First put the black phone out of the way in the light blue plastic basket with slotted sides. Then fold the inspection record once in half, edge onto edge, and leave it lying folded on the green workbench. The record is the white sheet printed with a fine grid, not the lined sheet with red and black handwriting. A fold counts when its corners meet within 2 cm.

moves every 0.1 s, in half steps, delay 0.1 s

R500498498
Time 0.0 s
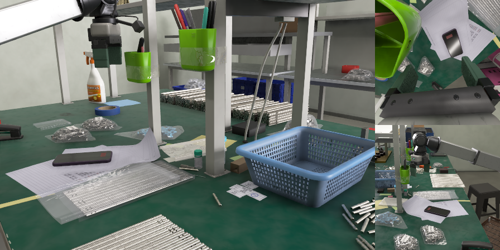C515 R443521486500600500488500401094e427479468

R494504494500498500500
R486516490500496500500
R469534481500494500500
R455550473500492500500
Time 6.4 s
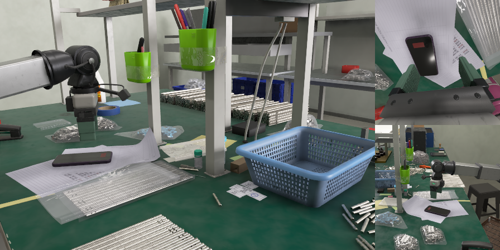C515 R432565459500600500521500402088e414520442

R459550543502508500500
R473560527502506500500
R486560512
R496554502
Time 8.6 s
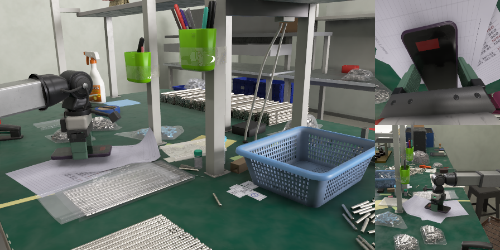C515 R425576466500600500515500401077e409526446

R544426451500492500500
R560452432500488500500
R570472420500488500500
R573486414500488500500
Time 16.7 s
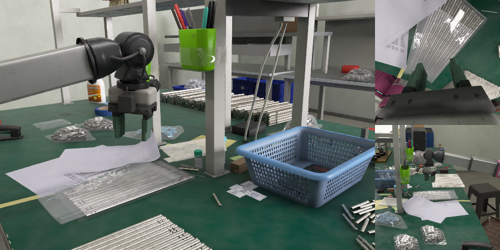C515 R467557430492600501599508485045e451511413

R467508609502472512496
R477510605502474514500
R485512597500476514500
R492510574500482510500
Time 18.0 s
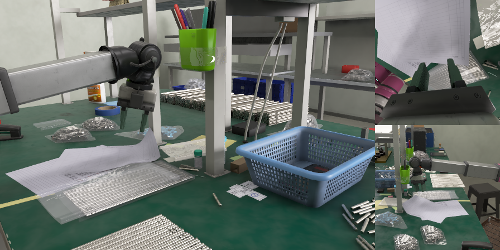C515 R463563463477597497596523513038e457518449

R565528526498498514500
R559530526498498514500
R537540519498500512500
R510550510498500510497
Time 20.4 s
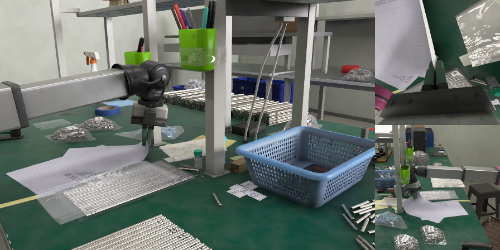C515 R468573469491600498599509514002e453525453

R478462495507500462500
R474464495505500462500
R474466495505500464500
R470470495507500464500
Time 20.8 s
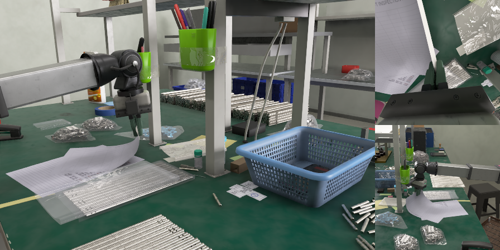C515 R462566468518598502597482514002e436519449

R468474493507500462500
R466476493507500462500
R464478493505500462500
R462480493505500464500
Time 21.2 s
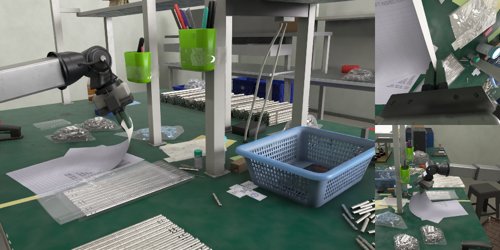C515 R456561467541591506590459513002e422519446

R456484493507500464500
R452492491507500462500
R444500492505500462500
R436510490505500464500
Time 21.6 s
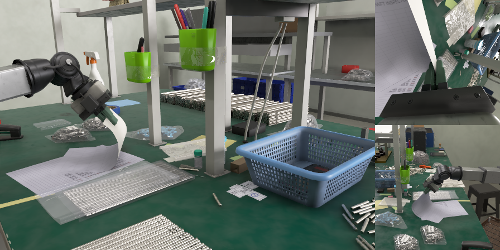C515 R447559466564577510576436511002e403523442

R428518490505500468500
R432520490505500474500
R448518492503500482500
R470512495
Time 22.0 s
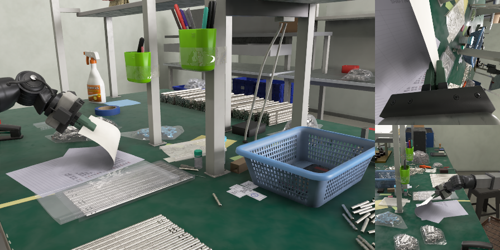C515 R432563464579560512559420509002e379535437

R488504498500500498500
hold
hold
hold
R490508496500500504500
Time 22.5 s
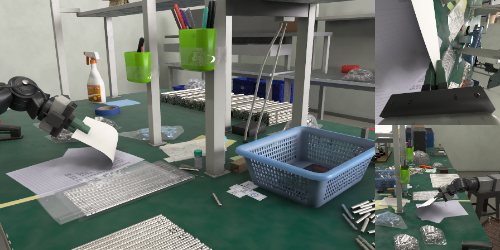C515 R430564464580559512559419509002e377536437

R476520495500500508500
R458534493498500516500
R448542492497498522500
R446548492495498528500
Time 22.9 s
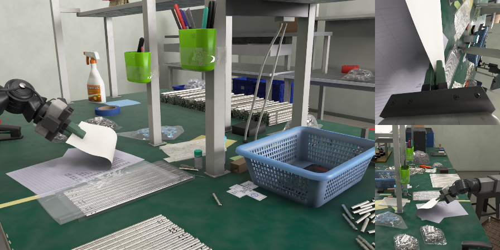C515 R425569463576564512563423509002e374538437

R452550491495500530500
R464540493497500528500
R476528495497500522516
R488514496498500512500
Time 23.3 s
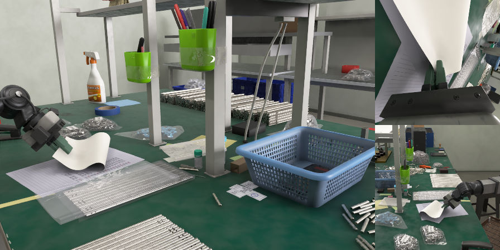C515 R415579462562578510577437512002e372540436

hold
hold
R500496500500500504500
R496500498496500516500
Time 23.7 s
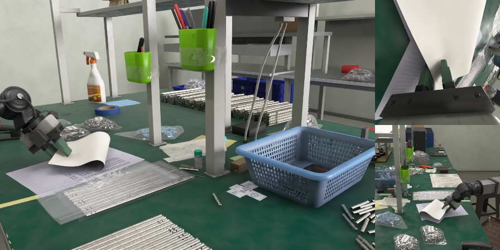C515 R414581462558581509580441512018e372541436

R490506496495500530500
R488508496495500538500
R488506496495500540500
R488504496493500540500
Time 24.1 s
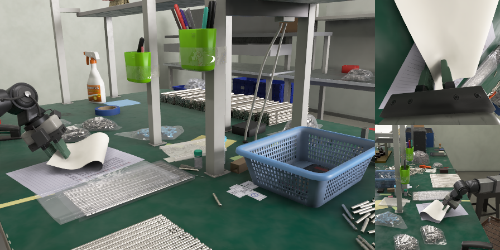C515 R412582461543590507589457514018e377538437

R488502496493498538530
R492500498497498524500
hold
R500498498500500502500
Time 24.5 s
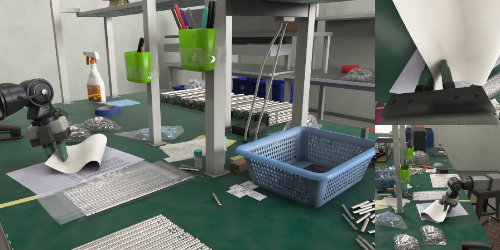C515 R409583461519598503597480516029e385536439

R502498498
R512498500
R522498501500502500460
R528500503500502500460
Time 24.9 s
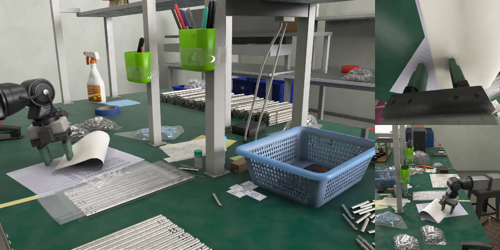C515 R411583461519598503597481516048e388536440

R528500503500500500460
R518498499500500500476
hold
hold
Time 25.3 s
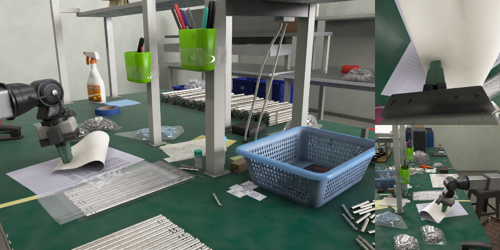C515 R415584462518598503597481515000e391536441

hold
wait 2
R496500496500496500500
R494504492500494500500
R494508494
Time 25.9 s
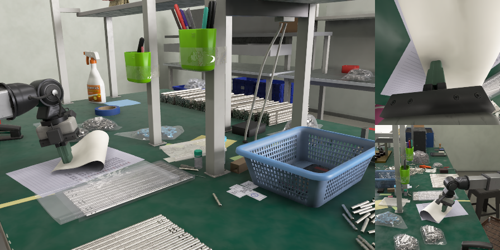C515 R415584462518598503597481516000e391536440

R500510498
R508504500
R514502502500498500514
R520502503
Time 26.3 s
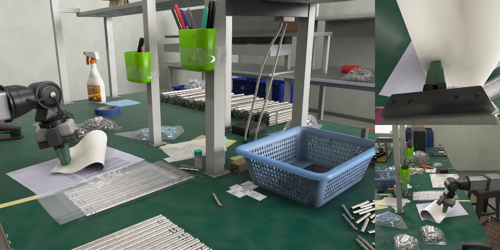C515 R415585461518598503597482518000e391537440

R522500503502500500530
R520502501
R518502501500500500516
R522500503500500498500
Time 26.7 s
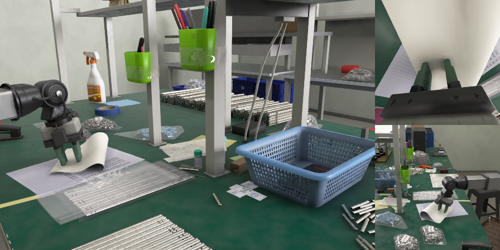C515 R419584462518598504597482518041e395536441

R518502503500500498516
R522500501
R520502501502500498516
R522500501
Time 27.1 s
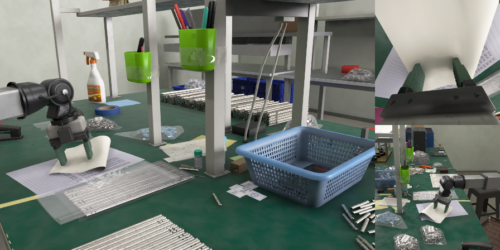C515 R422583463518598503597482518073e399535442

R518502501500500498517
R514502502
R506506500500500500500
R504510500498500512500
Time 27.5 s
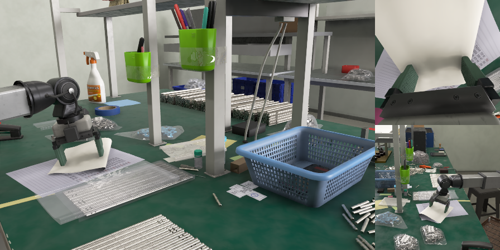C515 R425583463517599503597483518094e401535442

R506516500497500524500
R506516500497500522500
R504512500498502512500
hold
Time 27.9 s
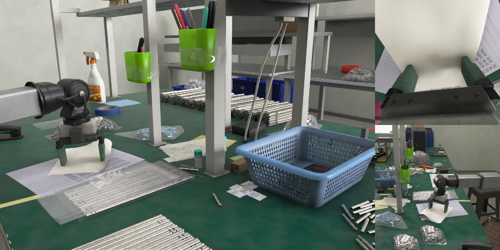C515 R425585463502600500598498519093e408536444

R502504498500500500500
R502490498
R502474500500500502500
R506450502500504502500
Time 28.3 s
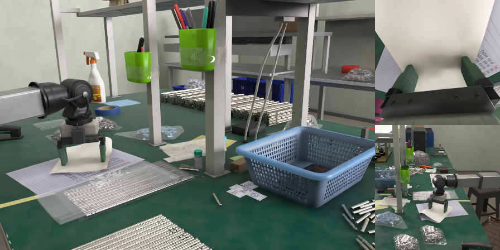C515 R426585463502600500598498518094e409536444

R514436506500510502500
R530450515500520502500
R547474525500528502500
R555492530500532500500
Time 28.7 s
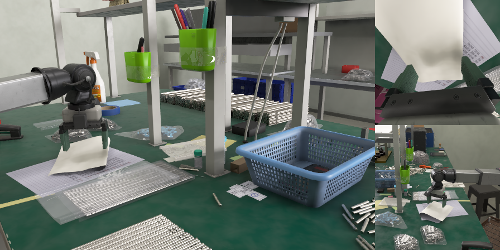C515 R430574466500600500600500508094e415527448

R555498530500532500500
R545498523500528500500
R535498517500526500500
R518498507500546500500
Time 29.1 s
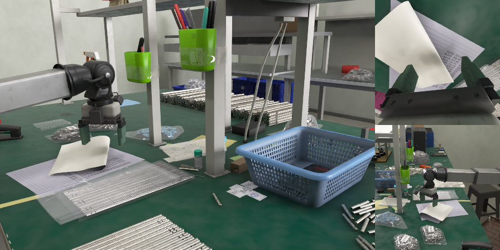C515 R439574471500600500599500489094e423526453

R506498502502572500500
R500498498502586500500
R500498498500588500500
R500498498500588500500
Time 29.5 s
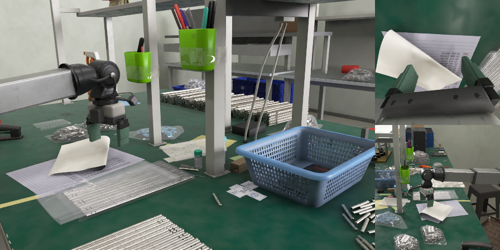C515 R442574472500600500585500447094e425526454

R500496498500590500500
R500496498500590500500
R500496498500584500500
R500498498500554500500
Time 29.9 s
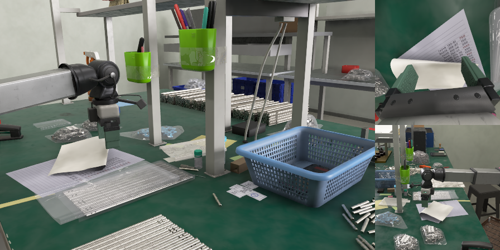C515 R442574472500600500536500407094e425526454

hold
hold
hold
R496510504500496500500
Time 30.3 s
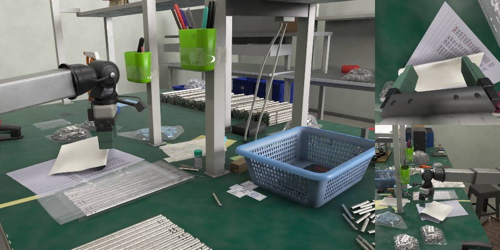C515 R442574472500600500513500401094e424527454

R494524508500494500500
R496530506500498500500
R500526502502504500500
R504522500502508500500
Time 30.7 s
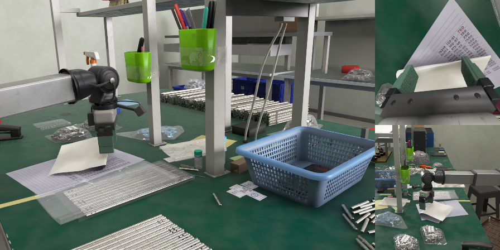C515 R441579474500600500515499401094e424530455

R504520500500508500500
R504512498
hold
hold
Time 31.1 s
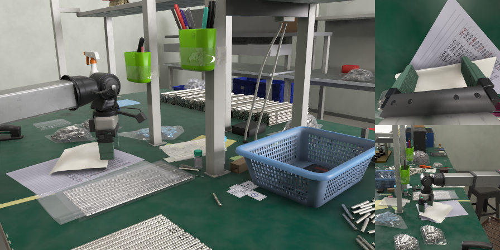C515 R441583474501600500510500401094e424534455

hold
hold
hold
R500508500
R500516500
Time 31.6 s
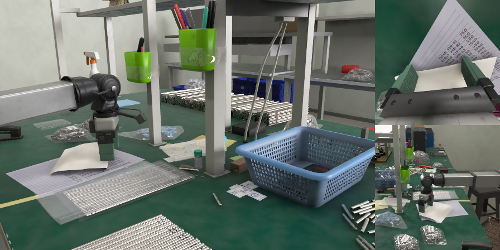C515 R441584474500600500511500401094e424535455

R500512498
R500502498
hold
hold
R500482498
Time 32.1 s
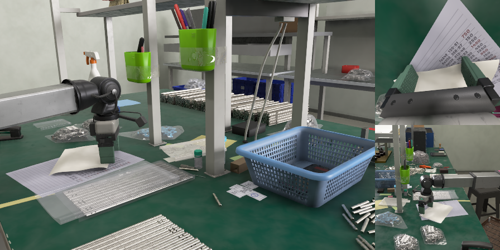C515 R441586474500600500511500401093e424536455

R500460496
R496428490
R487408480
R469406461
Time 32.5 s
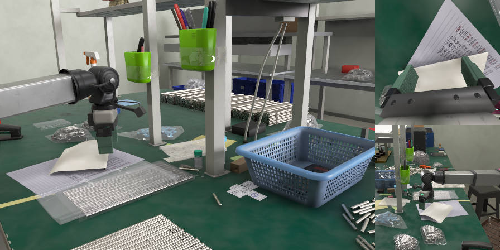C515 R441576473500600500511500401094e424530455

R452418441
R446430430
R448438434
R460452447
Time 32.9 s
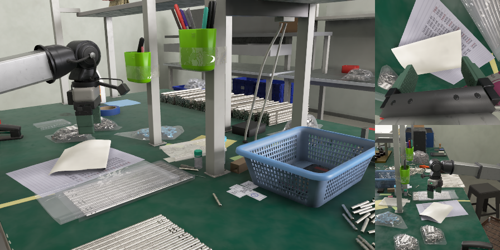C515 R431559461501600500511500401094e416515445

R473466465
R487484482
R496492494
hold
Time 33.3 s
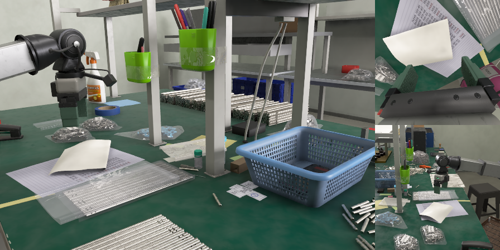C515 R426554455501600500511500401094e409509437

hold
hold
hold
hold
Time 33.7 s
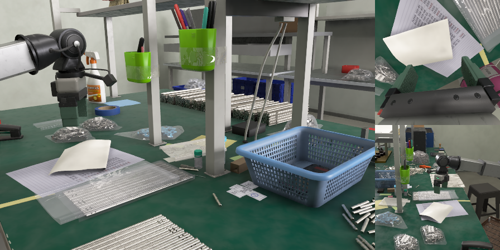C515 R426554455500600500511500401094e409509437

hold
hold
hold
hold
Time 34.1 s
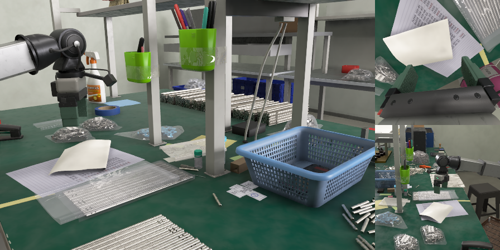C515 R426554455500600500511500401094e409509437

done
